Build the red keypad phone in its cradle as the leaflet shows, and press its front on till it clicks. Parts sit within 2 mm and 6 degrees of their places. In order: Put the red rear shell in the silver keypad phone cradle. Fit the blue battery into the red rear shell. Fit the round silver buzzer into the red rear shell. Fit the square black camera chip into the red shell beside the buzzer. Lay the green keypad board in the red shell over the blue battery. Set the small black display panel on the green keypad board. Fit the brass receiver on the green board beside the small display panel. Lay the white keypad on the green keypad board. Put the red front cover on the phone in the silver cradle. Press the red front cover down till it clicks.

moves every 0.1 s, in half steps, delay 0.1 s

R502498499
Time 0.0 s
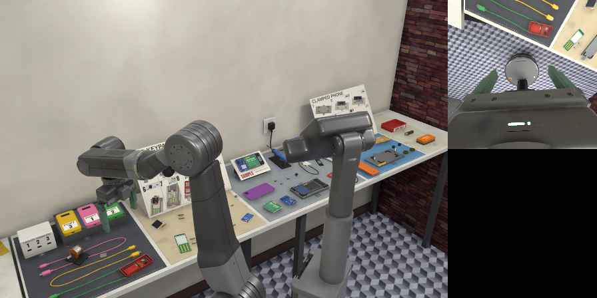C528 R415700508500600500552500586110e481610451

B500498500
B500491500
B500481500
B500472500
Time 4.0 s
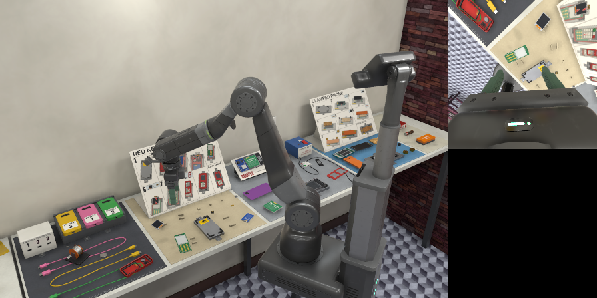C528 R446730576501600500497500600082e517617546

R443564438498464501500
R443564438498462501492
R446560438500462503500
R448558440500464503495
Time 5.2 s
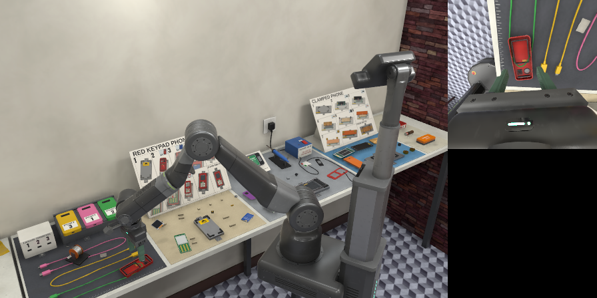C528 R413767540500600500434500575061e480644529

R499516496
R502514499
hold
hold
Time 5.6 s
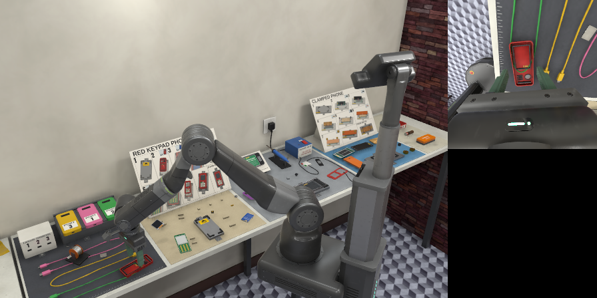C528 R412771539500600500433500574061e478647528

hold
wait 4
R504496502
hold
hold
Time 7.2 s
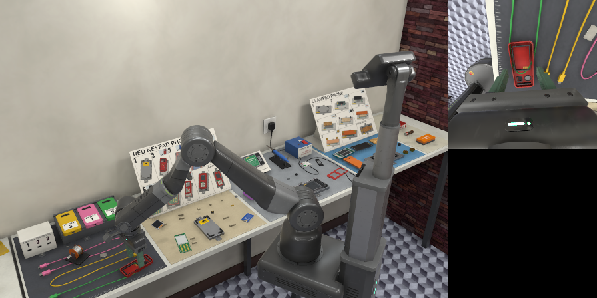C528 R412773539500600500433500574061e476649528

R501520502
R503514500
hold
R503500500
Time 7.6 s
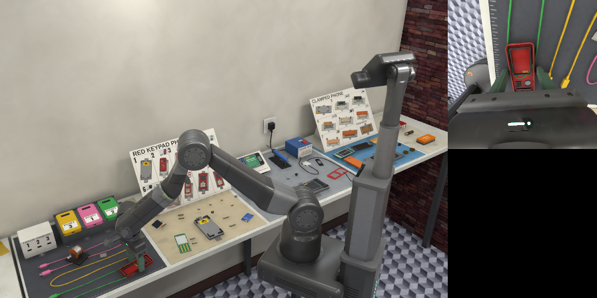C528 R412778539500600500433500574061e474652528

hold
hold
R503498500500500500487
hold
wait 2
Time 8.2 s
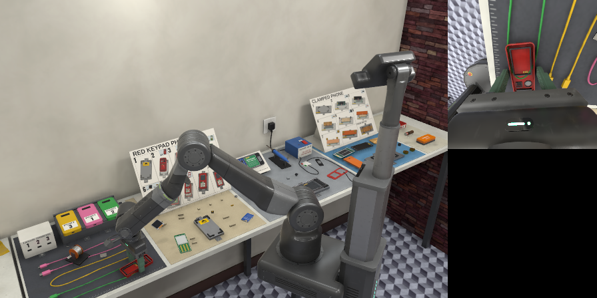C528 R412779539500600500433500574051e474652528

hold
R501498502500500500495
hold
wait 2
R503482500
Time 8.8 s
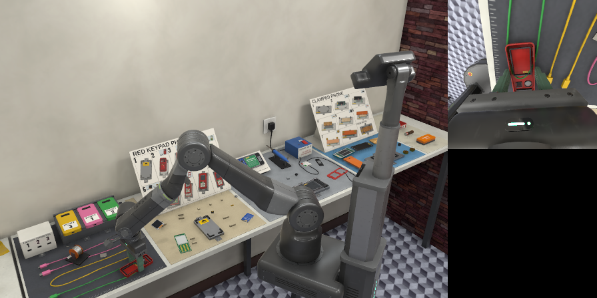C528 R412779539500600500433500574051e474652528

R507464502498498501500
R524452516498488501500
R545450536500476500500
R563452551500464500500
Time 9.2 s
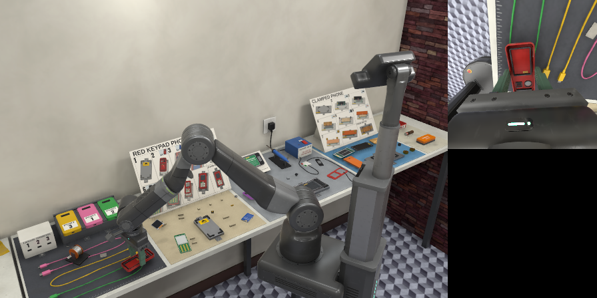C528 R415771541500600500428500570051e478647529

R575460560500456500500
R582474565502452499500
R584484568502448499500
R587492568500446500500
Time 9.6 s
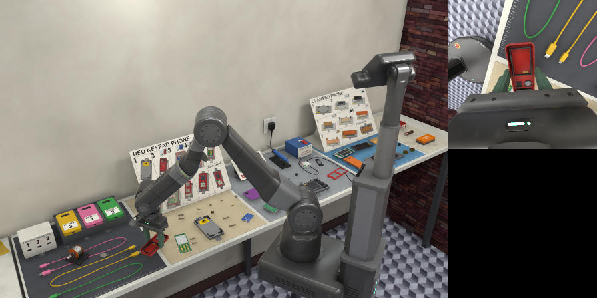C528 R430764554500600500410500543051e487636536

R587496568500448500500
R587498568502446499500
R584498568502444499500
R584500568500442500500
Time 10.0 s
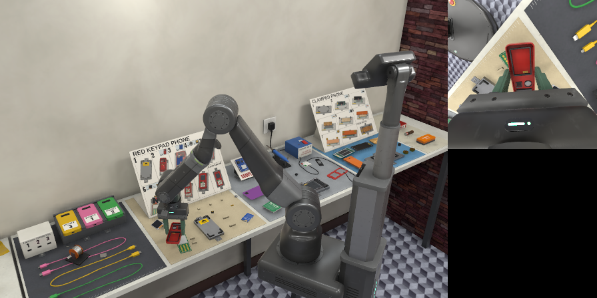C528 R449764569500600500400500504051e495630544

R587500568500442500500
R584498568500448500500
R581500563502454499500
R570500554502464499500
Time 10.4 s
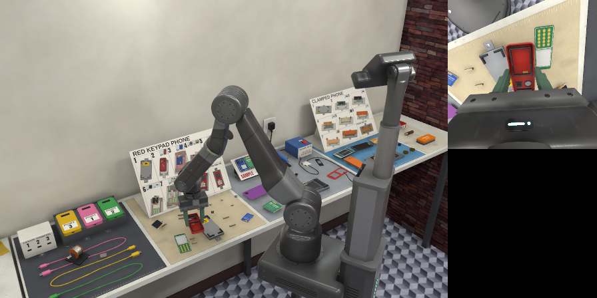C528 R466764583500600499406500466051e503626553

R556500542501472502500
R536504528501480502500
R523510515500488500500
R511514507
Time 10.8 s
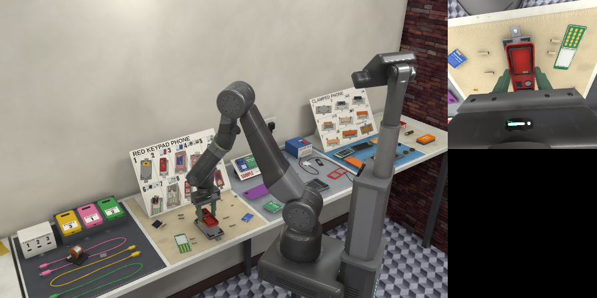C528 R476764591499600500414499449051e507624560

R504514502
hold
hold
hold
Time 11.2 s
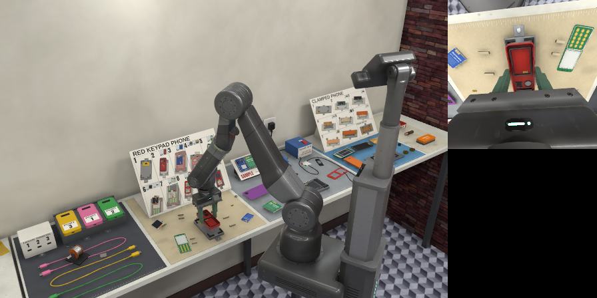C528 R477767592500600499415500448051e505626561

hold
hold
R500500497
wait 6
R501512502
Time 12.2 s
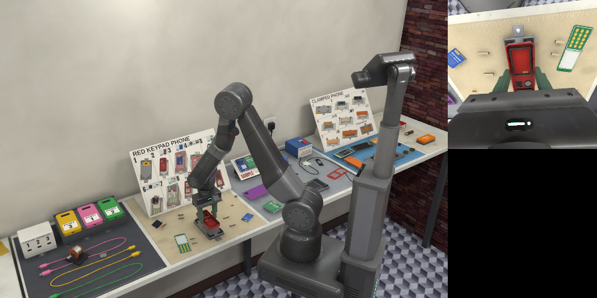C528 R477767592500600499415500448051e505626561

R501524502
R501528502
R503524500
R503520500
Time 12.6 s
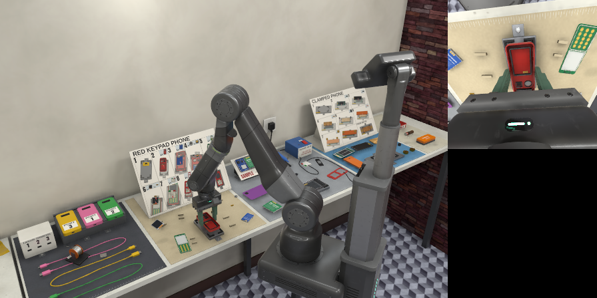C528 R477771592500600499415500448051e502629563

R503516500
R500510500
R502506499
R502504499
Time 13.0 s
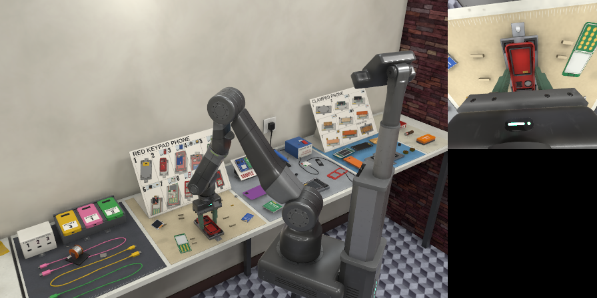C528 R477775592500600499415500448051e499631564

hold
R502500499500500500500
hold
hold
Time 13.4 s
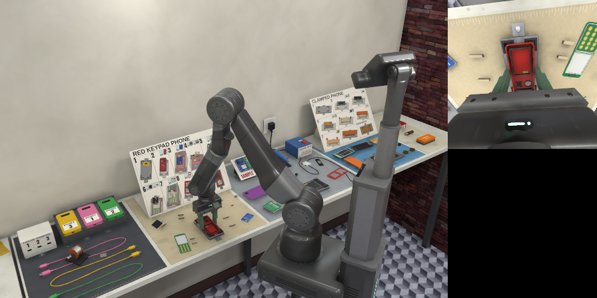C528 R477776592500600500415500448051e499631564

R502500499500500500510
R502500499500500500506
hold
hold
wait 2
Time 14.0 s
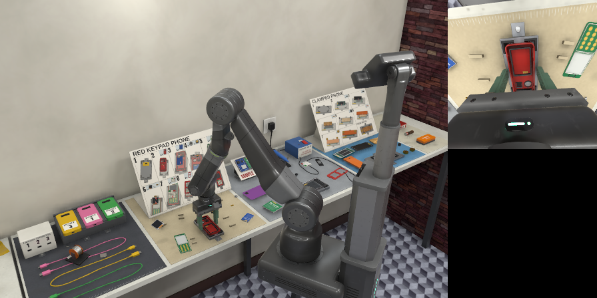C528 R477776592500600500415500448061e499632564

hold
hold
R504482499
R510464502500504500500
R533454512500524500500
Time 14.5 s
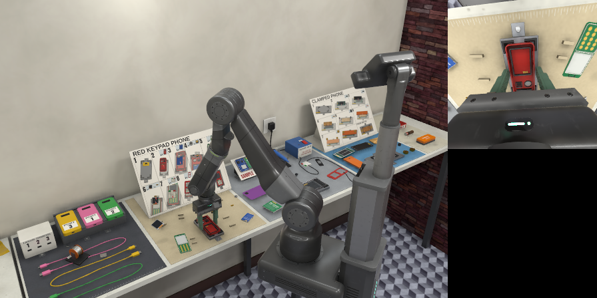C528 R477775592500600500415500448057e500631564

R558456520500546500497
R573462525500558500500
R578472529500562500500
R580484530500564500500
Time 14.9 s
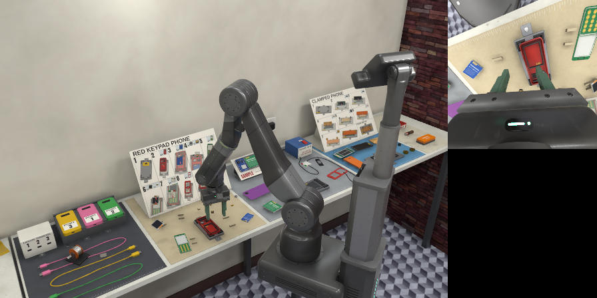C528 R487766596500600500404500473057e511623564

R581494529500566500487
R580506527500566497500
R580512527500562497500
R573516525502556499500
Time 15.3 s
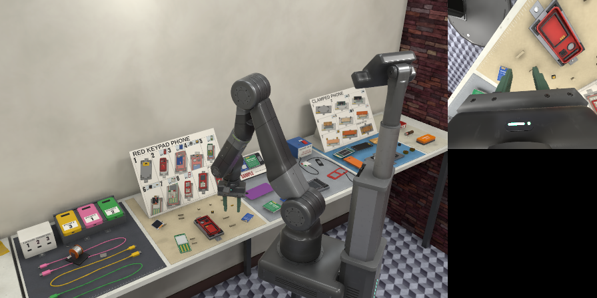C528 R504764602500600500402500521043e520621569

R565518522500546500500
R544516516500530500500
R525516508502518499500
R510516502
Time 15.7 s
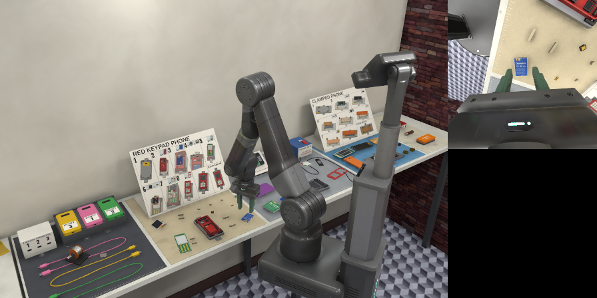C528 R517768607499600499415500553043e524622577

R503514500
R502508499
R500502497
hold
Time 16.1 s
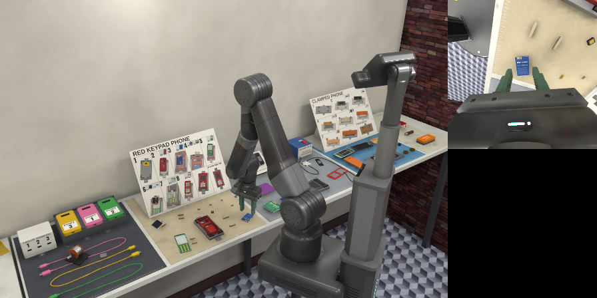C528 R518771608500600500417500556043e522624580

hold
R500510500
R501522502
R501528502
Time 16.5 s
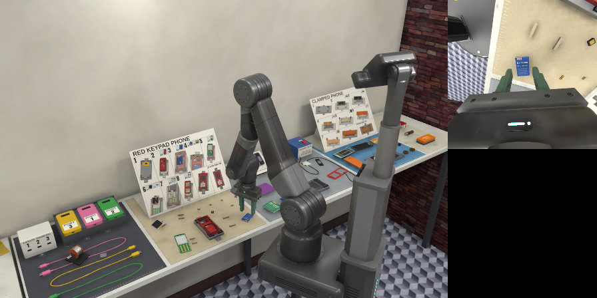C528 R518771608500600500417500555043e521625580

R501528502
R502522499
R502514499
R500506497
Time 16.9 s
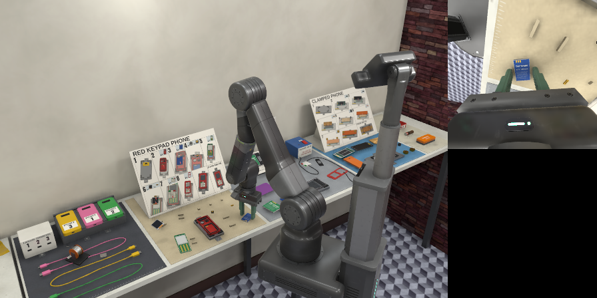C528 R518777608500600500417500555043e517629585

hold
hold
hold
R502498499500500500487
hold
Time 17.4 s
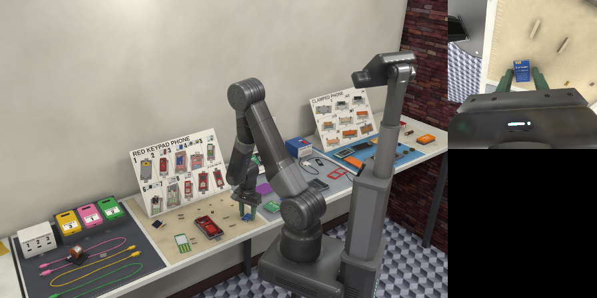C528 R518778608500600500417500555043e516630586

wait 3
R502500499500500500495
hold
hold
R500482497
R496464495500504500500
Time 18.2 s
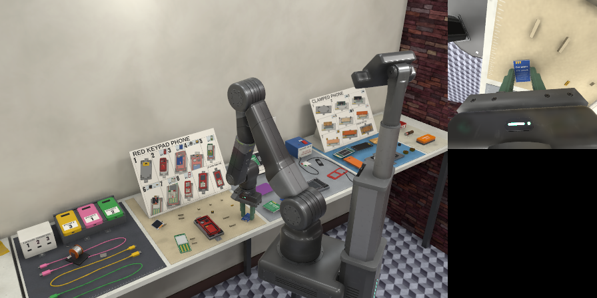C528 R518778608500600500417500555033e517630586

R485456489500522500500
R473458483500544500500
R462462479500558500500
R457468476498566501500
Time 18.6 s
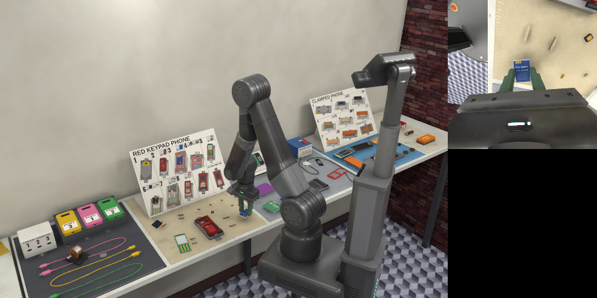C528 R515770606500600500427500568033e520624578

R457474476498568501500
R457480476500570500500
R453486474500570500500
R451492473500570500500
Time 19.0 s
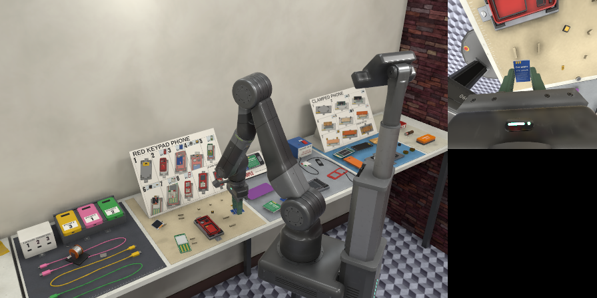C528 R506765602500600500468500595033e520621569

R456496474500570500500
R458498478501568502500
R458498478500568503500
R456498474498570501500
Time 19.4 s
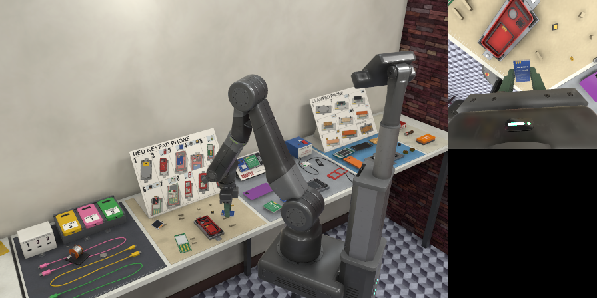C528 R497764597501600500512500599033e516621564

R454500473500570500500
R456500474500568500500
R458500475498564501500
R461500478498558501500
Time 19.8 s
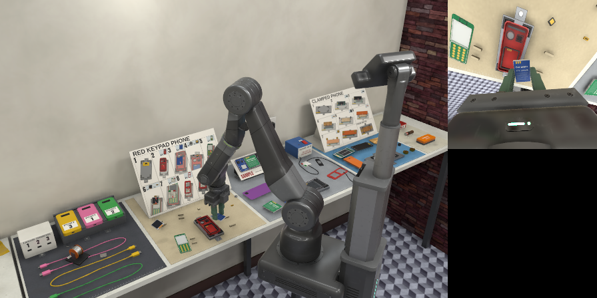C528 R486764591500600500564499577033e512622560

R472504485500542500500
R484508490500524500500
R495512497
R500514497
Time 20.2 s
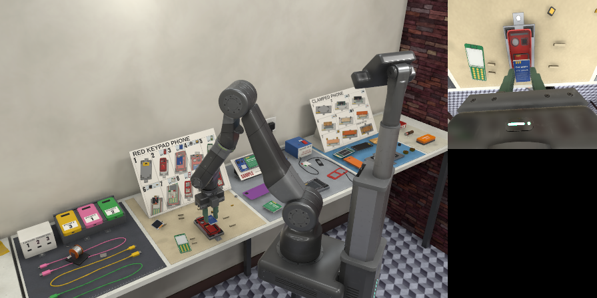C528 R480765588500600500584500553033e509623558

R502508499
hold
hold
hold
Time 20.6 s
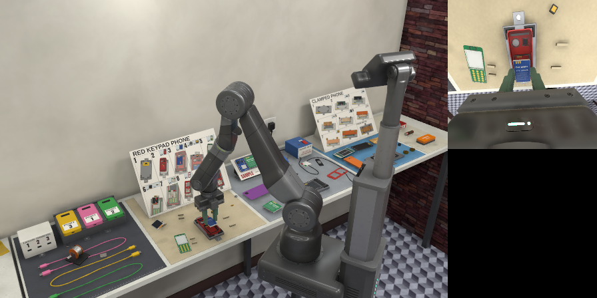C528 R480767587500600500585500553033e507624559

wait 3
R502512499492502496500
R502524499485502491500
R503528500488500492500
R503522500
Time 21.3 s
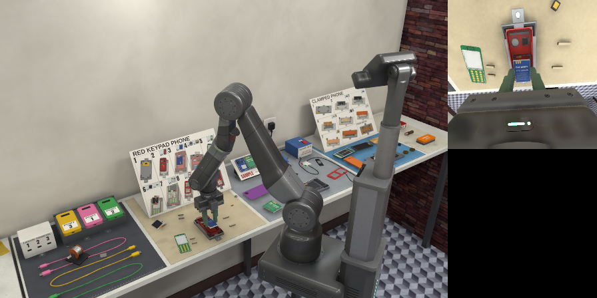C528 R480769587503600495585500552033e504627561

R503514500
R502510499
hold
hold
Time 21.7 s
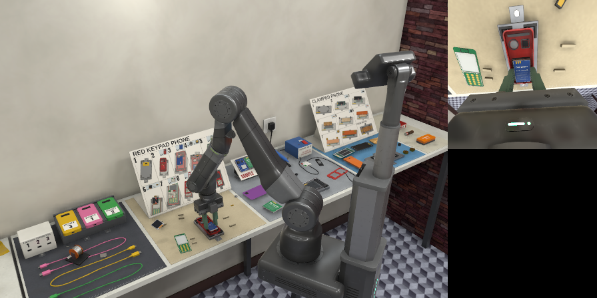C528 R480773588505600492585500552033e501630563

hold
R502500499500500500510
R502500499500500500506
hold
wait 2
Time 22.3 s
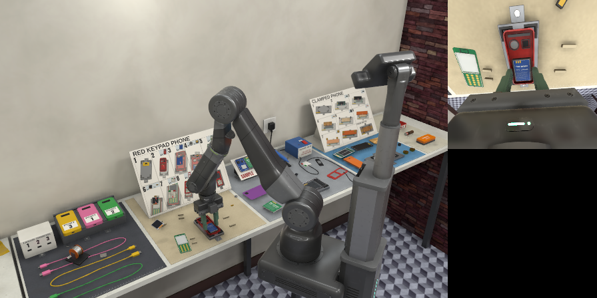C528 R480773588505600493585500552043e501630563

R503500500
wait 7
R503498500
R503496500501500502500
R502496499508500506500
R503498497515500509500
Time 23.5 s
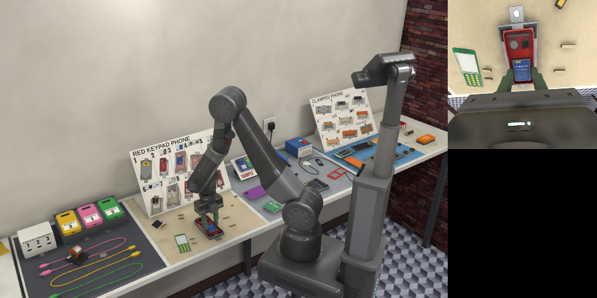C528 R480773588504600493585500552039e501630564

R502498496512500508500
R502498499505500503500
hold
R502500499500500500470
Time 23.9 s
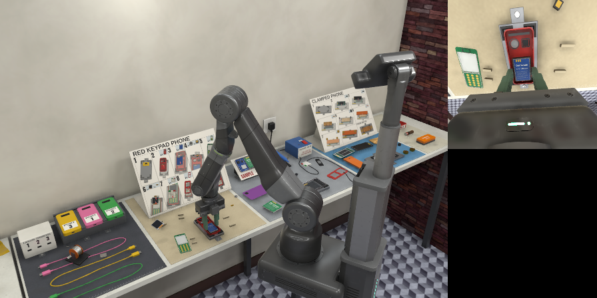C528 R480773587500600500585500552039e502628561

hold
hold
hold
hold
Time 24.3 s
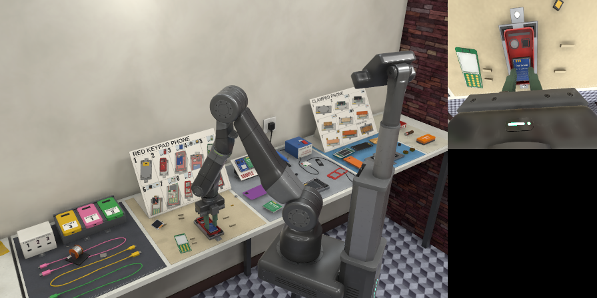C528 R480773587500600500585500552014e502628561

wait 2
R500502500
R502506499
R503510500
R503510500
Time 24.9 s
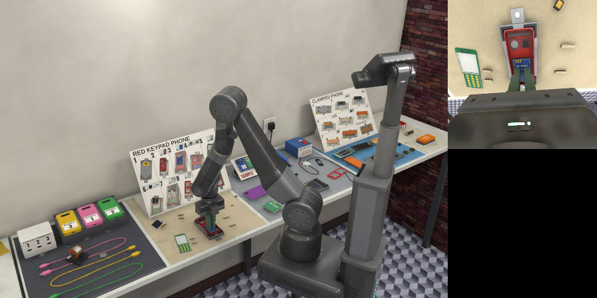C528 R480774587500600500585500552008e501629561

R502510499
R502510499
R502512499
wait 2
R501494502
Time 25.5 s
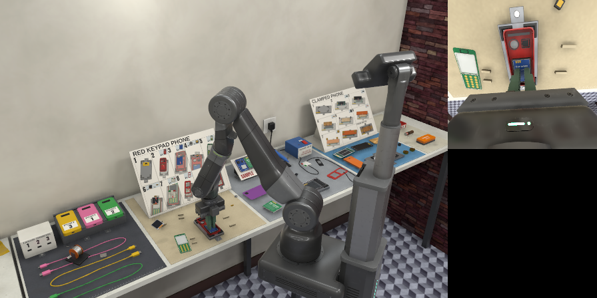C528 R480774587500600500585500552008e500629561

R504478505500498500500
R513462525500482500500
R525456549500464500500
R534462573500448500500
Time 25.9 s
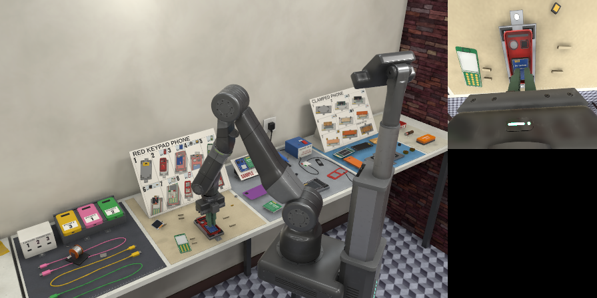C528 R481770590500600500582500557008e504627561

R542470585500438500505
R545482592500434500500
R544490594501434502510
R541496591503434500500
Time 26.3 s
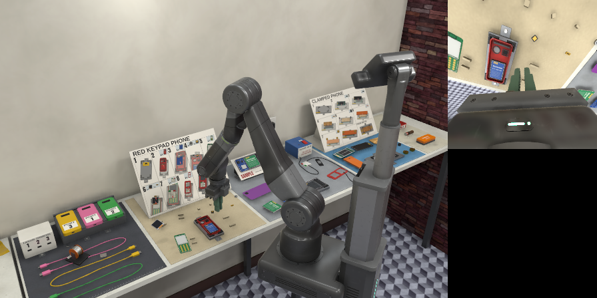C528 R489764607500600499552501586013e513624570

R542500585502432499504
R540502583502432499500
R540502583502434499500
R540508583502436499500
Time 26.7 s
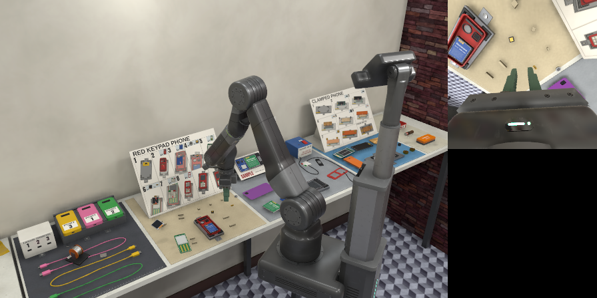C528 R497764626500600499505501600022e518627581

R539514582500440500500
R534516573501450502500
R527514558503462500500
R518514537502476499500
